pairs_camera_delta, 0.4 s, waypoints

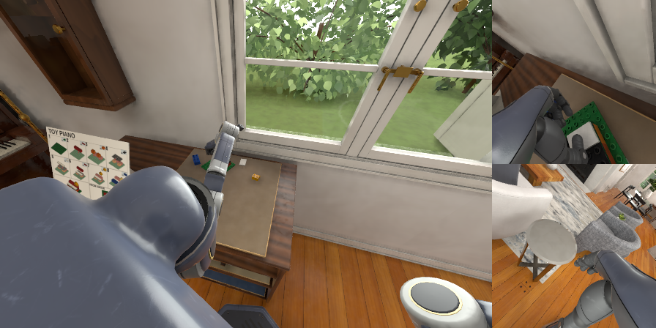R 527 377 115, 2 72 69, 2 69 -72, 96, tips 15 -12 123, 21 106 124, 4 106 125, -13 107 122, -28 104 102. L -147 -39 884, 0 73 68, 76 44 -48, 19, tips 17 -23 107, 17 -71 108, 6 -44 74, -9 -40 66, -21 -39 59. Base. Head 48 43. Camera 1409, 0 -73 -68

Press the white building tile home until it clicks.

R: position x=+0 y=+0 z=+0 rotation rx=+0.0 ry=+0.0 rz=+0.0 | L: position x=-4 y=+5 z=+10 rotation rx=+0.5 ry=+0.0 rz=+0.0 grip=+1 thumb thumb_x=+0 thumb_y=+0 thumb_z=+0 index index_x=+1 index_y=+0 index_z=+0 middle middle_x=+0 middle_y=+0 middle_z=+0 ring ring_x=+0 ring_y=+1 ring_z=+0 little little_x=+0 little_y=+0 little_z=+0 | base forward=+0 left=+0 turn_left=+0.0 | head pan=-0.2 tilt=+0.0
